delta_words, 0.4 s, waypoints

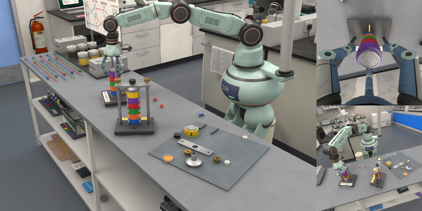R -244 616 1689, -1 100 0, -24 0 -97, 71, tips 0 -43 146, 37 22 146, -38 22 146. Base. Camera 783, -1 44 90, 100 2 0

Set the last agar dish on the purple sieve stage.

R right 3 up 21 near 5 open 1t500500500i501500500m499500500 B500500500
